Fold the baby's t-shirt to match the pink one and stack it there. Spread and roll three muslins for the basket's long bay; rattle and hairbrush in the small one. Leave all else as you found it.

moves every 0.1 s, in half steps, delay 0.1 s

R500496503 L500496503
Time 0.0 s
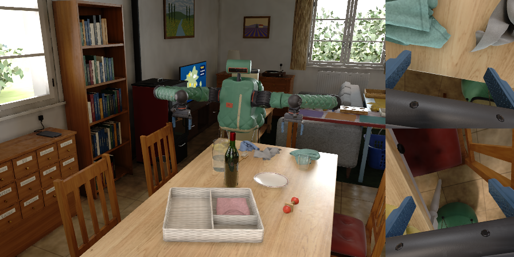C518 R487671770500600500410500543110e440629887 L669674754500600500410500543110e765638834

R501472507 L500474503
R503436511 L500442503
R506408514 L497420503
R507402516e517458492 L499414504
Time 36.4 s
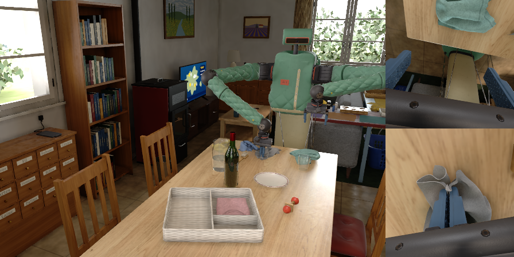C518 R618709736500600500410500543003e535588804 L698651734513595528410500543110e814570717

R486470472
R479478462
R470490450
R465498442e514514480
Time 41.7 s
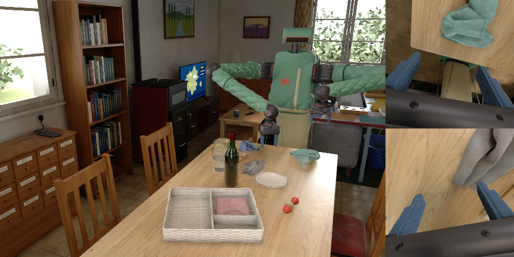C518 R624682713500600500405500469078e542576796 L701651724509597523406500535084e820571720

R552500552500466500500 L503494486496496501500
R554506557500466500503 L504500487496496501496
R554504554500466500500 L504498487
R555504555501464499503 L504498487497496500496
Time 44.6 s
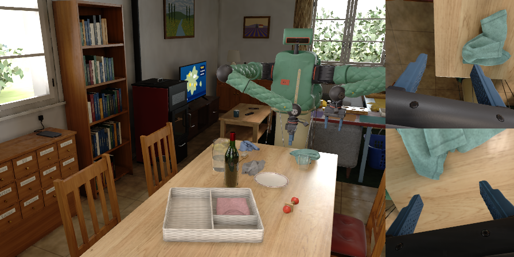C518 R667688744500600500461500408085e559578781 L714651702504600508419498559066e832573728

R520502492499496499500 L527496470493530504500
R521504490500496500500 L527498470493532504500
R520504489500496500500 L527498470493532504500
R520504489 L524496473493528504500
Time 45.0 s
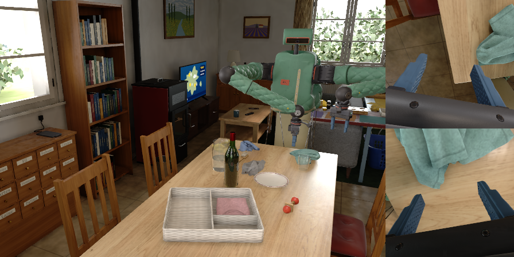C518 R671689741500600500464500407080e563579778 L720651695501600503435499576066e837575732

R533510484 L513496484494516503500
R547518479499498501497e552522465 L503496497497506500500
R554522477e557524463
R550522479e551530469
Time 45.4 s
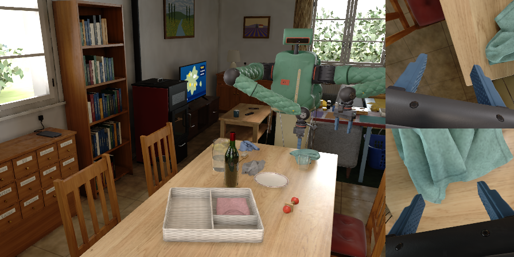C518 R679692737500600500465500406077e570582773 L723651692500600500443500582066e840576735

R531528489e535536479
R510534499e520530489
R497538503
R499536504
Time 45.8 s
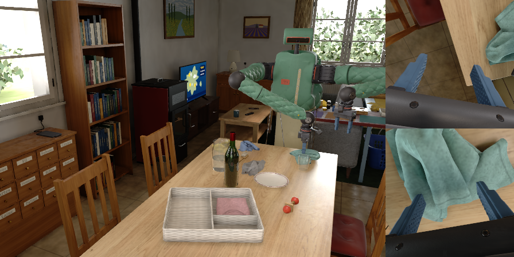C518 R685699734499600500465500406077e577587769 L723651692500600500443500582066e840575734

R500520503
hold
hold
L500496503
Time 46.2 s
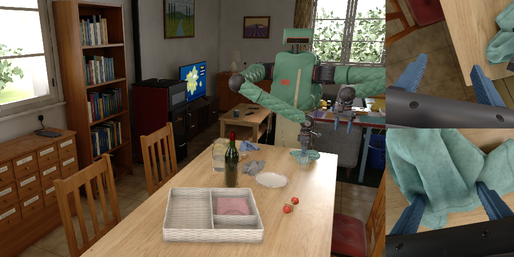C518 R685704734500600500465500406077e578591768 L723651692500600500443500582066e840576734

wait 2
L497496503
R497498503
hold
L499496504
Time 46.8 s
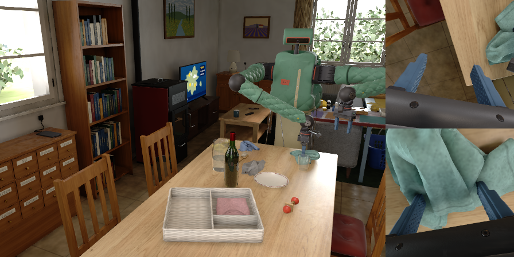C518 R685703734500600500465500406077e578591769 L722651692500600500443500582066e840576734

hold
hold
R500498503500500500490
hold
hold
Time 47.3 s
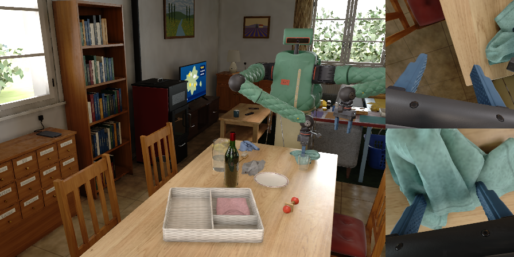C518 R685704734500600500465500406067e578591769 L722651692500600500443500582066e840576734

hold
R499498501500500500490
hold
hold
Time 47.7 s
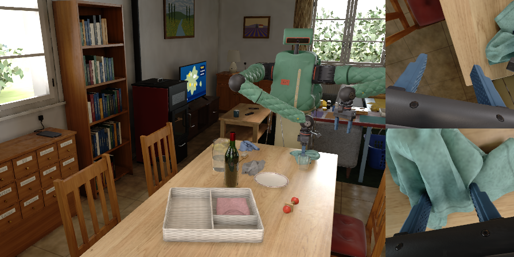C518 R685704734500600500465500406057e578591769 L722651692500600500443500582066e840576734

hold
R500496503499500499491
hold
R500498503
hold
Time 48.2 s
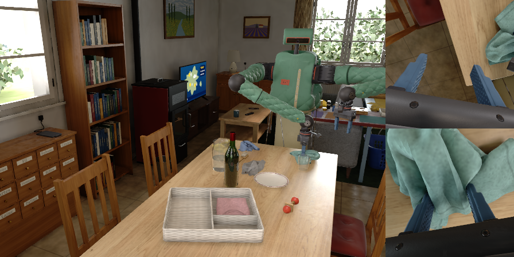C518 R685704734500600500465500406048e578591769 L722651692500600500443500582066e840576734

R500498503500500500490
hold
hold
hold
R497498503500500500490
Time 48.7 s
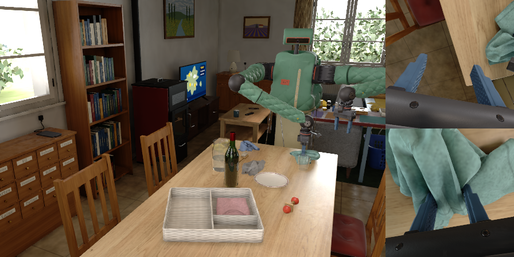C518 R685704734500600500465500406038e578591769 L722651692500600500443500582066e840576734

hold
hold
hold
R500498503500500500490
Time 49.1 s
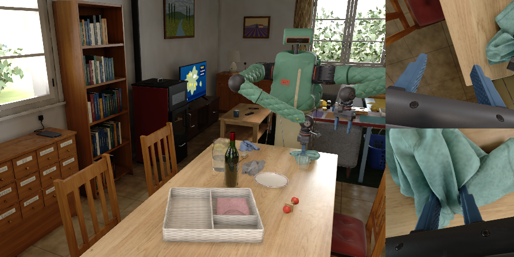C518 R685704734500600500465500406028e577591769 L722651692500600500443500582066e840576734

hold
hold
hold
R499498501500500500491
hold
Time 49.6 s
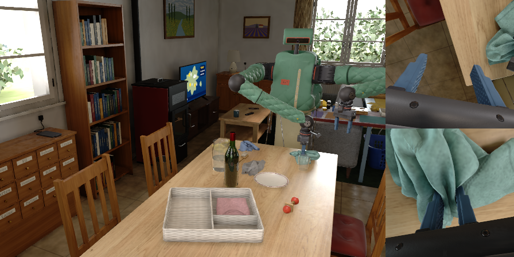C518 R685704734500600500465500406011e578591769 L722651692500600500443500582066e840576734

hold
hold
R500498503500500500495
R500498503500500500495
hold
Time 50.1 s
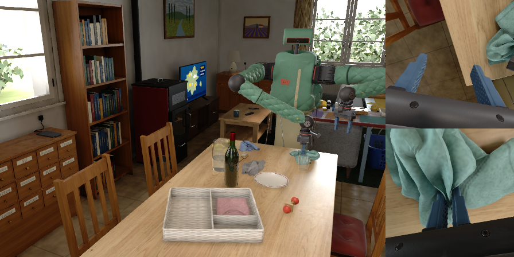C518 R685704734500600500465500406008e578591769 L722651692500600500443500582066e840576734

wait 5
R497476506
R494454508
R492444508e493468504 Le493504493
R492446508
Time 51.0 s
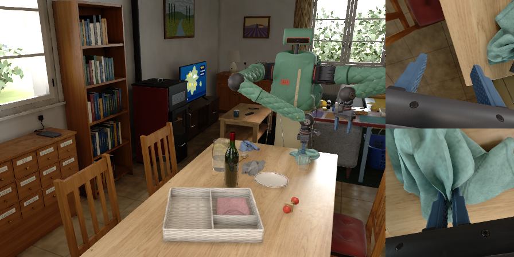C518 R684700735500600500465500406008e576589769 L722651692500600500443500582066e840576734

R483450514
R473452521
R466450523
R467452524
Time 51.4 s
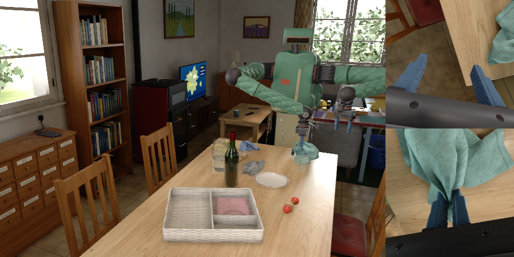C518 R681689737500600500465500406008e571581772 L722651692500600500443500582066e840576734

R467450524e473470521
R470452524e472468523
R469450523 Le494496494
R470454524
